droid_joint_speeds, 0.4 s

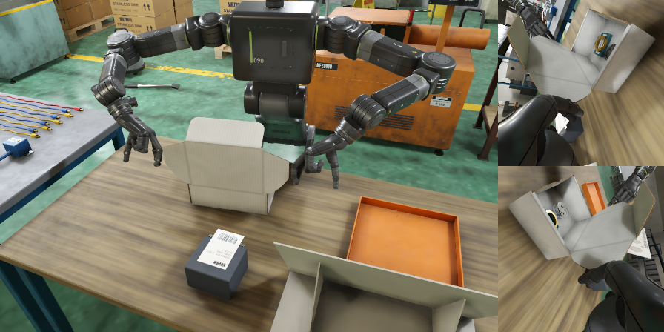R joints 70 68 -74 95 112 -50 -86, 510 -303 157, 47 1 -88, -1 100 1, 88, tips 15 -5 124, 23 97 127, 6 98 125, -10 40 66, -22 39 60. L joints 74 62 -79 103 98 -44 -66, 507 216 157, 47 0 -88, -1 100 -1, 89, tips 15 5 125, 24 -99 126, 7 -98 125, -10 -40 66, -22 -39 59. Torso joints 305. Base. Camera 1300 259 778, -78 -23 -59, -25 97 -4

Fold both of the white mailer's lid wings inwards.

[0.00, -0.02, -0.01, 0.07, -0.07, 0.04, 0.10, 0.07, 0.000, 0.000, 0.000, 0.000, 0.000, 0.000, 0.000, 0.000, 0.000, 0.000, 0.000, 0.000, 0.000, 0.000, 0.000, 0.01, -0.05, -0.01, 0.04, -0.10, 0.01, 0.12, 0.08, 0.000, 0.000, 0.000, 0.000, 0.000, 0.000, 0.000, 0.000, 0.000, 0.000, 0.000, 0.000, 0.000, 0.000, 0.000, 0.000, 0.000, 0.000, 0.000]
